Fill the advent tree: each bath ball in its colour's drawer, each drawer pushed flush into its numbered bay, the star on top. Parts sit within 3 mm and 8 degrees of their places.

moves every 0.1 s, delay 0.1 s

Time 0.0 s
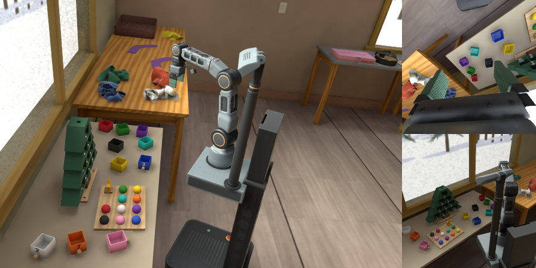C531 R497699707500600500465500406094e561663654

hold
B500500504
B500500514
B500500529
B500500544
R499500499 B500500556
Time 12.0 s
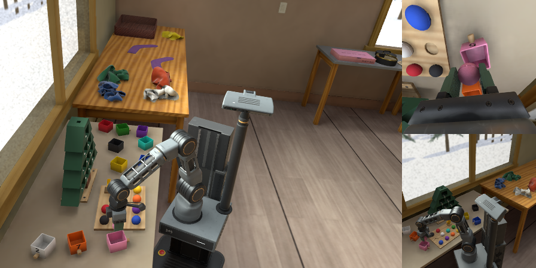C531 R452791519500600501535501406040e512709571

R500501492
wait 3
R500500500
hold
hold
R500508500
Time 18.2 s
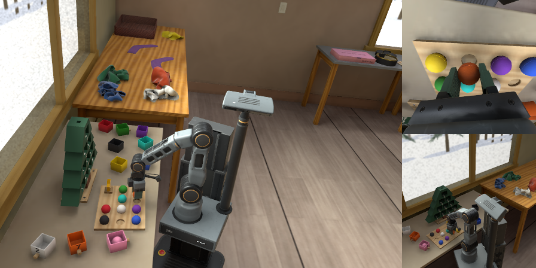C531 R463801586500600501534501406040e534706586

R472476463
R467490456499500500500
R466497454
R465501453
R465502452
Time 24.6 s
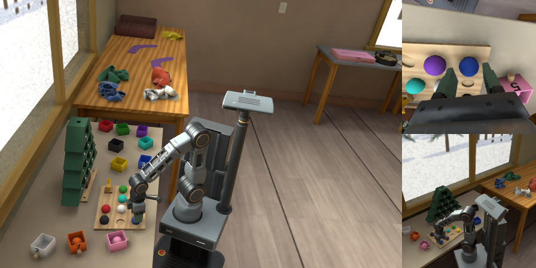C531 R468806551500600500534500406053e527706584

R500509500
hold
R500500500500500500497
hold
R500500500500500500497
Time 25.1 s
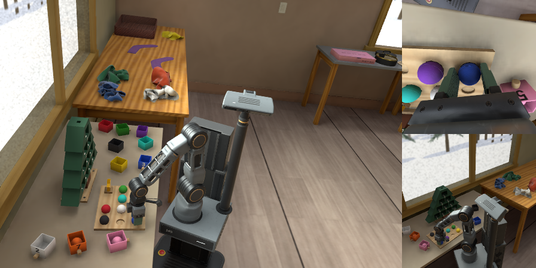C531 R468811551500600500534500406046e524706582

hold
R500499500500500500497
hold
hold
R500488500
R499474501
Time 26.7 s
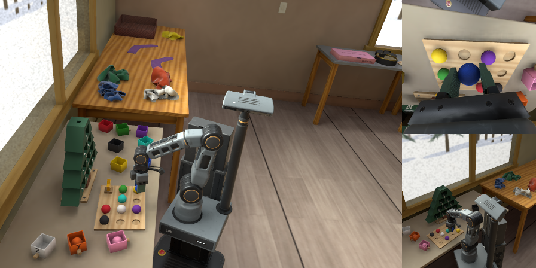C531 R466790587500600499534499406041e544707586

R499501558
R500501558
R500502558
R499502558
R499501558
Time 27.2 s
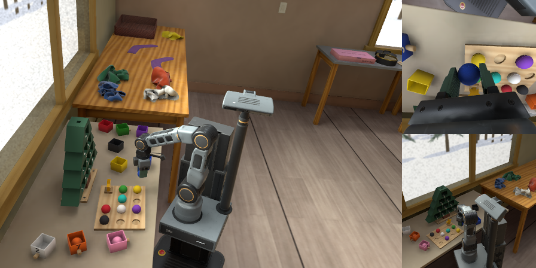C531 R465790616500600499534499406041e535706583

R500501558
R500502558
R499502558
R499502558
R500502555
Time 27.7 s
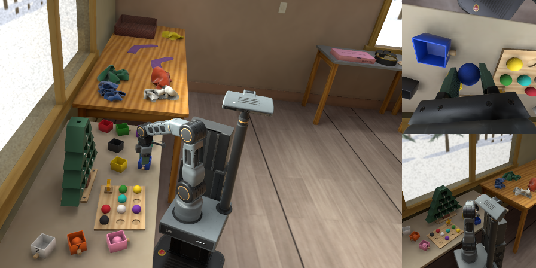C531 R464790645500600499534499406041e521707593

R500502545
R500502532
R499501518
R500501508
hold
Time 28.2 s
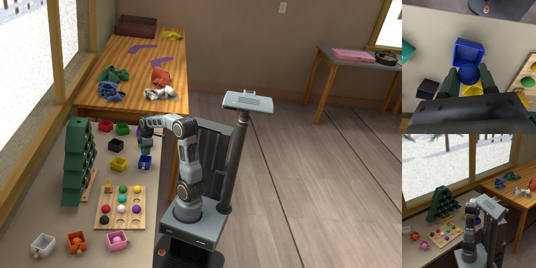C531 R463791665500600499534500406041e513710605

hold
R499500500
hold
hold
hold
R501508500
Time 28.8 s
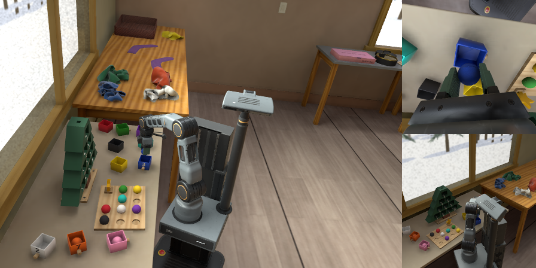C531 R463791666500600500534500406041e513710605

R501516500
R501521500
R501521500
R501518500
R501513499501500500507
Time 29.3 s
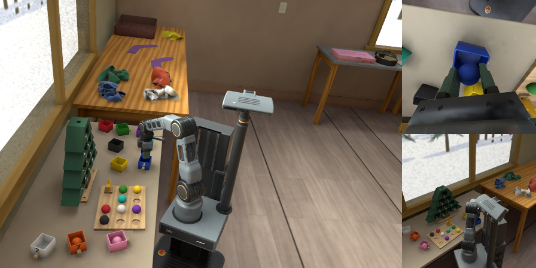C531 R463799666500600500534500406041e511711608

R500507499
R500503500
hold
R500500500
hold
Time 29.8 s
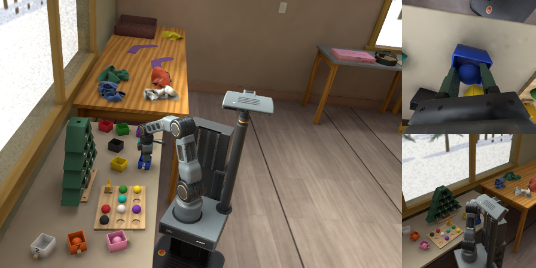C531 R463803666500600501534501406048e510712608

hold
hold
R500488499500505499528
R498478496500509498500
R492480486501511498500
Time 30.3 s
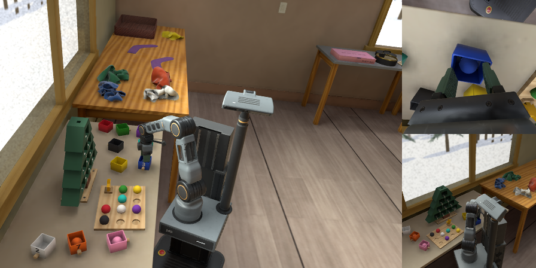C531 R463801665501600501532500405057e510711608

R486490475501513497500
R481497462500516496500
R478499453500518496500
R477501447499519496500
R478501446499519496500
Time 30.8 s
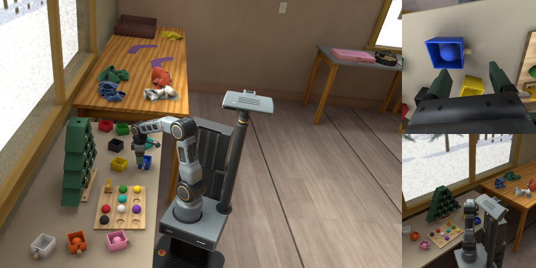C531 R456795650507600501507501400076e511709601

R479501446499519495500
R479500445499520495500
R480500445498520496500
R480501445497520496500
R481501444497519496500
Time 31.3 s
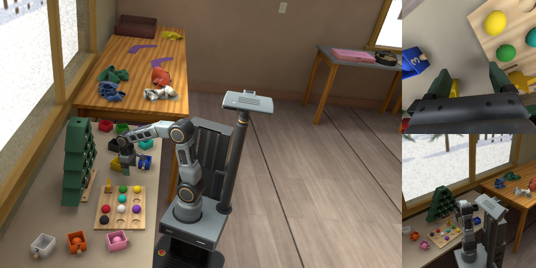C531 R447796622515599497472501404076e509709594

R481501444497519496500
R481500443497520497500
R481501444496520497500
R481501443496520497500
R481501444496519497500
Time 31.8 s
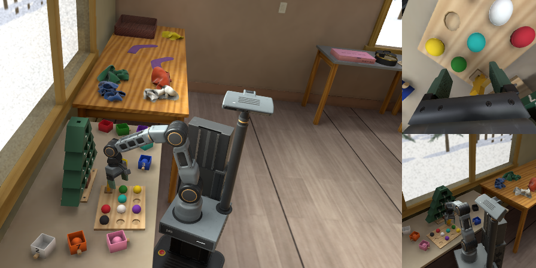C531 R438796593519597487441501419076e503710589

R480500443496519497500
R478500445495520497500
R476501445495520498500
R474501447495520498500
R472500448495520499500
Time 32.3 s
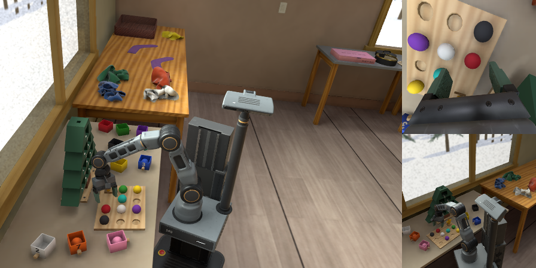C531 R428796564518595475417501444076e496713583

R470500450495521499500
R468500452495520499500
R465501453494520499500
R462501455494520500500
R460500458495520501500
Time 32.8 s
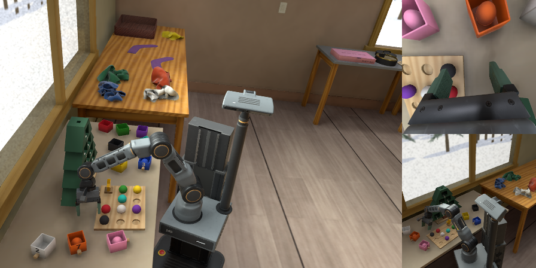C531 R414796537510592463403501477076e486720575

R458500460495520501500
R455500461494521501500
R452501464494521501500
R452500467495519502500
R460500475496515502500
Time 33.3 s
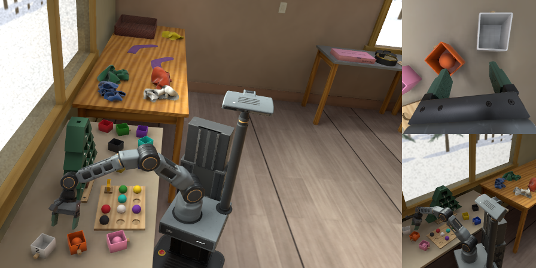C531 R393796516495589454401501512076e473733566

R471500483497511502500
R483500492498507501500
R491500497
hold
hold
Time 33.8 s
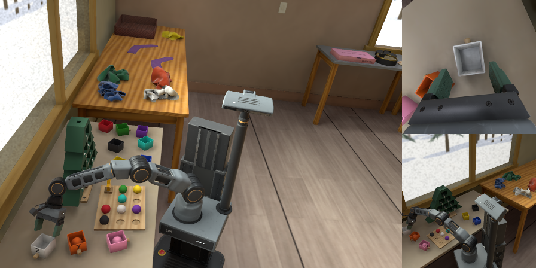C531 R381796508486587452404501529076e466744561

R499500500
hold
hold
hold
R499507497
R497514493
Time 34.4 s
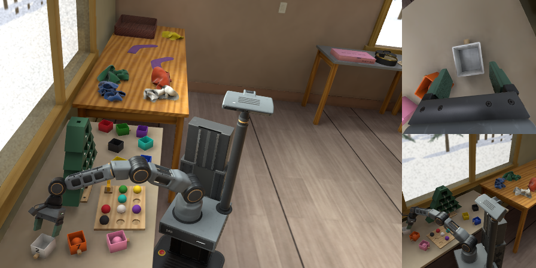C531 R380796507486587452404500529076e466745561

R496519489500500501500
R496519489500500501496
R497517490
R497513493
R498507496
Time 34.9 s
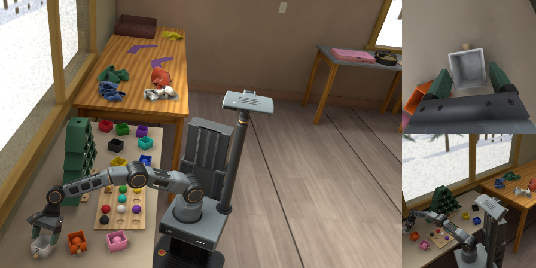C531 R379805503485587452404500529076e464751558

R500503499500500500496
hold
R500499500500500500496
hold
R500500500500500500496
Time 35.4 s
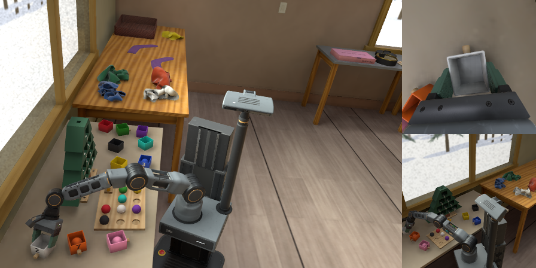C531 R378807502485587452404500529065e463752557

hold
hold
R500487500500496500500
R502474501500492500500
R508464506500487500500
R516462511500483500500
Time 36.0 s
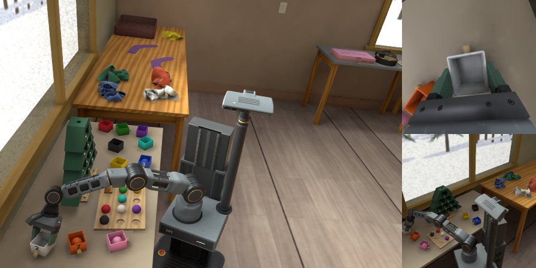C531 R379802502488587452403500524065e463753558

R527469520500481500500
R537483528500482500500
R543493533500483499500
R545498535500483499500
R546501535501483499500
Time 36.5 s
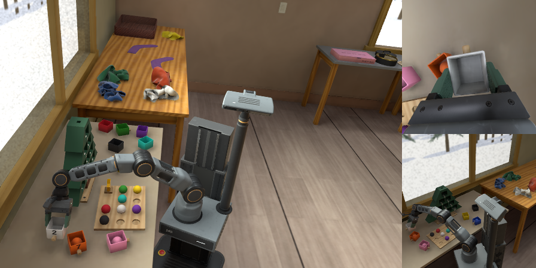C531 R393789514502586450400499493065e471736565

R546501536501483500500
R545500536501483499500
R545500536500483499500
R544501537500482499500
R542501539501482500500
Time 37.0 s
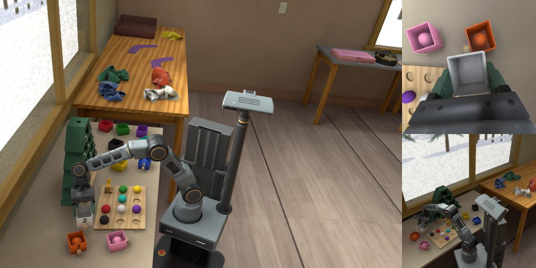C531 R416789533517586453407499464065e485720575

R540501542501481500500
R537500545501481499500
R534501548501481499500
R529501549501481499500
R525501551501480499500
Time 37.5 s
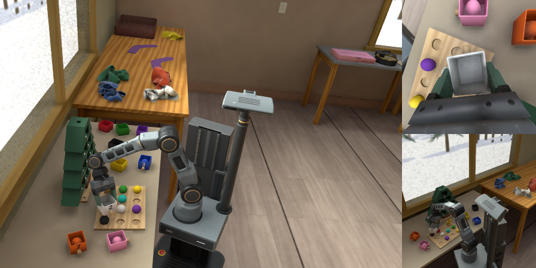C531 R435789555531587461424499436065e496713582

R521500554501480500500
R516500555500480500500
R512500557501480500500
R507501557501480499500
R503501558501481499500
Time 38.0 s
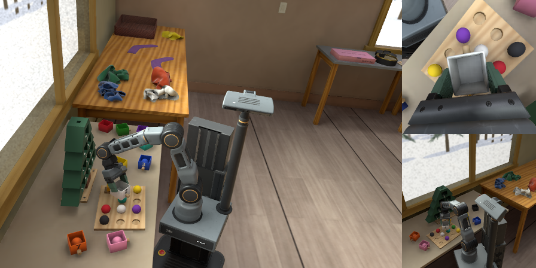C531 R444789583543587474450499413065e499712588

R498501558501481500500
R494502559501481500500
R490502558501482500500
R488505555501483500500
R490517545501484500500
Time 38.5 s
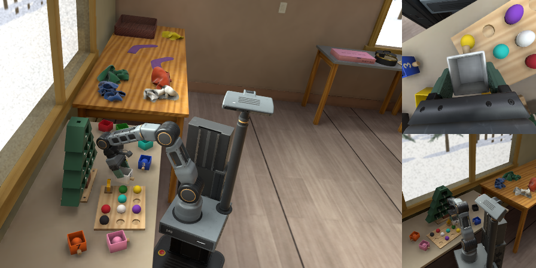C531 R442789612549587489481499402065e493716596

R492531532501485500500
R495537518501488500500
R498534507501492501500
R500525501
R500517500500498500511
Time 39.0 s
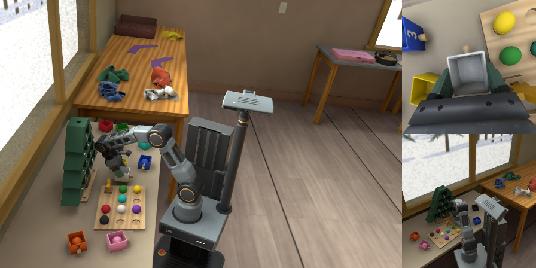C531 R438802626550587501504499400065e484722601

hold
R500503500500500500500
hold
hold
hold
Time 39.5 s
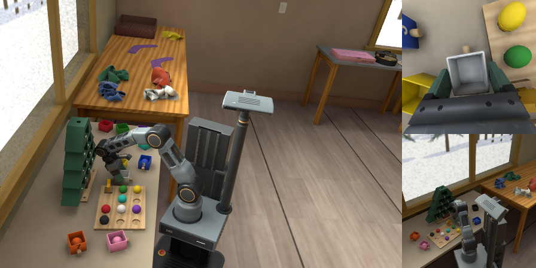C531 R438807626550587502505500400076e483723601

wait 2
R499488500500500503500
R499476499500500505496
R500469497500500507500
R500471492500500508500
R502482480500500508496
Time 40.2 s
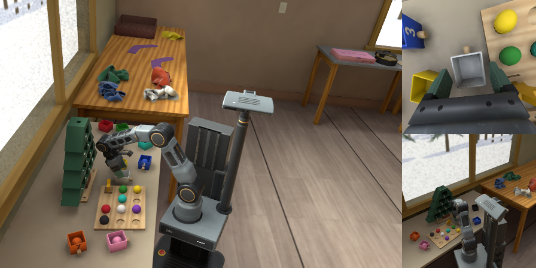C531 R438799626544590502505500400074e488719600

R504494467500500508496
R505502455500500509496
R506503449500500510496
R507503446500500511496
R508503445499500511496
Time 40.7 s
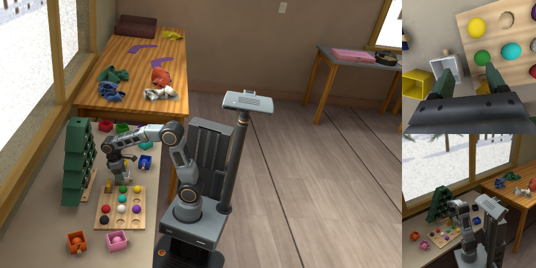C531 R440795608529596502505500400064e500712591

R508503445499500511496
R507503446499501511496
R507502446499501511496
R507502448500500511497
R505502458500500509500
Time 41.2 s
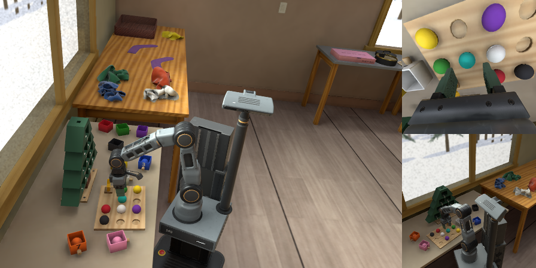C531 R445797580510600501505500400054e514707585

R503502470499500506500
R501501485499500503500
R501500493
hold
hold
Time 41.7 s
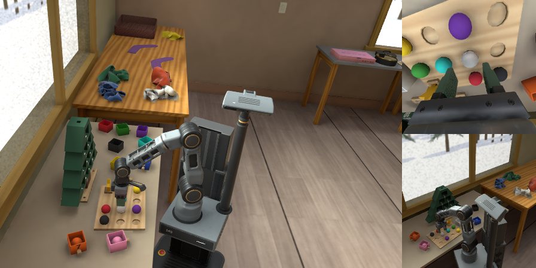C531 R447798567500600501505501400053e519707583

hold
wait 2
R500509499
R500518499
R500524499
R500524500500500501497
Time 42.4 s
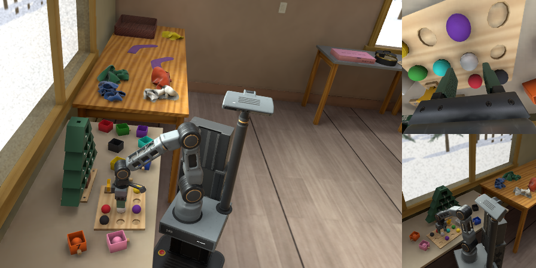C531 R447801566500600500505500400053e517707583

R500521500
R500515500
R500508500
R501503500500500500497
hold
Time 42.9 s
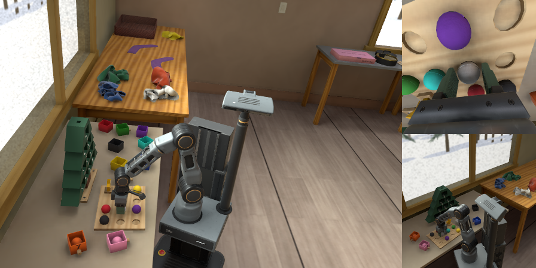C531 R447810566499600500505500400050e512708581

R500500500499500500497
hold
R500500500500500500497
hold
R500500500500500500497
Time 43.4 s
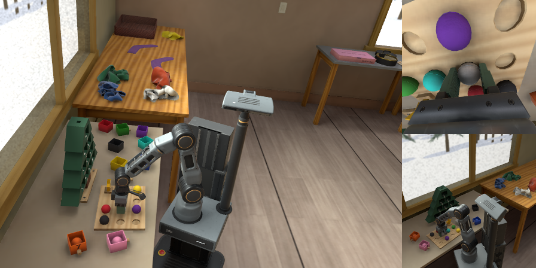C531 R447811566500600500505500400042e512708581

hold
R500498500
R500488500
R499476501
R499464505
R498457512
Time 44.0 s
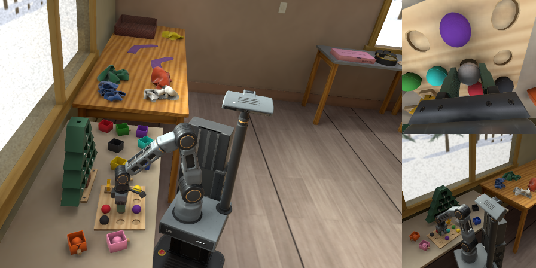C531 R447806566500600500505500400041e515707582

R496461526
R494472538
R493485547
R493495551
R493500553
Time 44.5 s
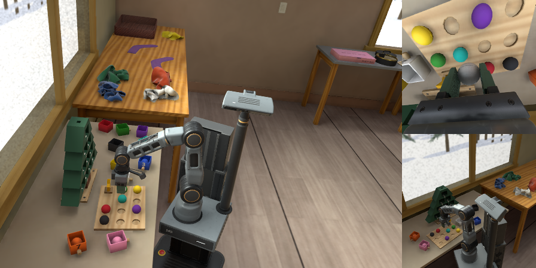C531 R445789581499600499505499400041e522706585

R493502554
R493502554
R493503553
R493503552
R493502550
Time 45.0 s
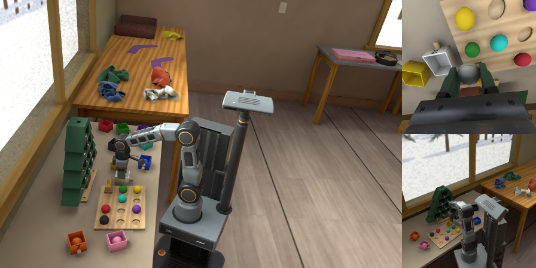C531 R440789608500600499505499400041e516707589

R495502541
R496502528
R498501515
R499501507501500500500
hold
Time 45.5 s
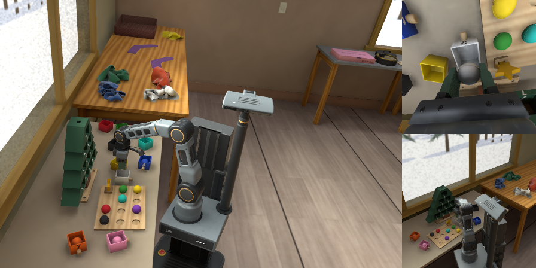C531 R437790626500600499505499400041e509709594

hold
R499500500
hold
R500500500
hold
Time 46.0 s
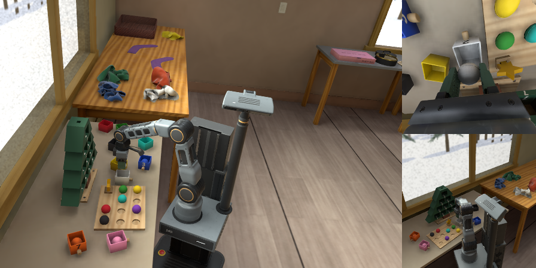C531 R437790626500600500505500400041e509709595

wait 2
R501508500
R502517500
R502523499
R502523499
R502519499
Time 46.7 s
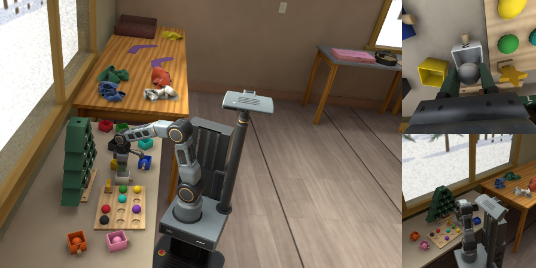C531 R438796626500600500505500400041e507710595

R501515500501500500507
R500507500
R500503500
hold
hold
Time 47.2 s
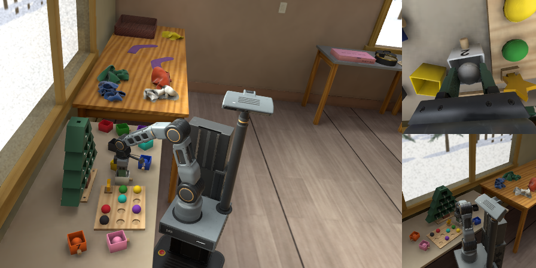C531 R438802626500600501505501400047e505710596

hold
hold
hold
hold
R500490500499500502500
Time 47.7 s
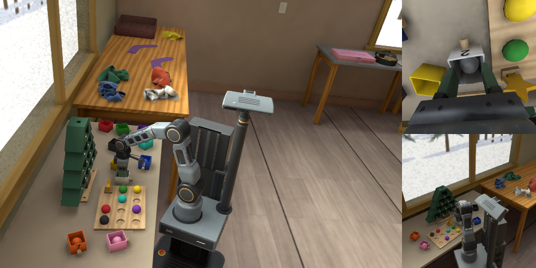C531 R438802626500600501505501400048e505710596

R501480500499500505497
R509474500500499507500
R520475501500499509500
R531483501499500510497
R537492501499500509500
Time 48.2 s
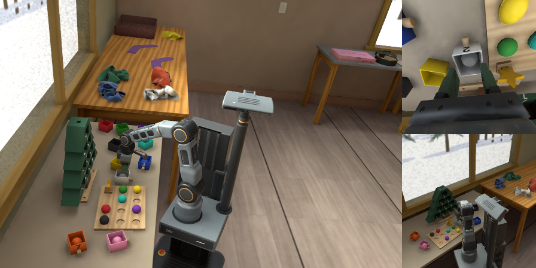C531 R442793626490600500506500400045e515707593

R532498501500500506497
R522500501500500504500
R512500500500500502497
R505500500
R501500500500500500497
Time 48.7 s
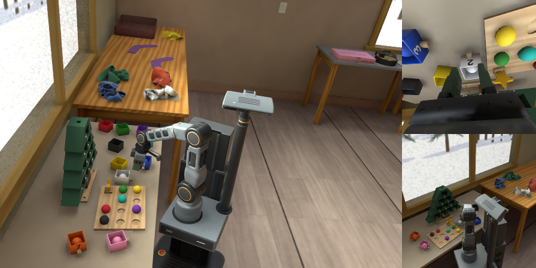C531 R456791627479598498506500400036e529706586

hold
R500500500500500500497
hold
R500500500500500500497
hold
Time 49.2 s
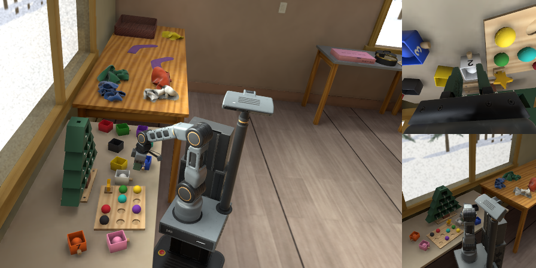C531 R456791627479598498506500400030e529706586

hold
R499510500
R497521500
R494535499
R493541499501500500497
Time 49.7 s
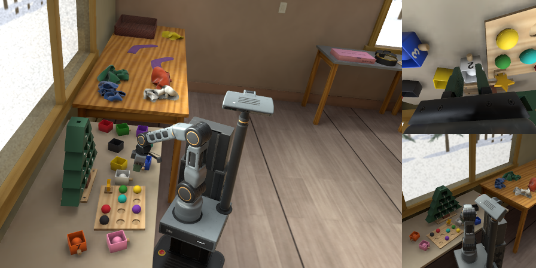C531 R455796627479598498506499400027e527706587

R495538499501499500497
R496530499
R497521500500500500500
R498516500
R499508500
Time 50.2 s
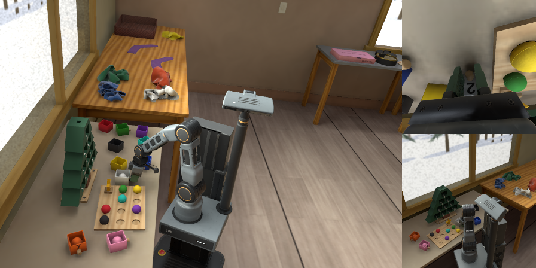C531 R453813627479598499507500400024e516707594

hold
R500500500
R500500500500500500476
hold
hold
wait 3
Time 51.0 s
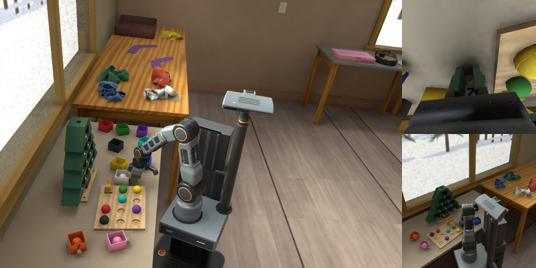C531 R452815627479598499506500400016e514708595

hold
hold
R500488500
R499474499
R497460497
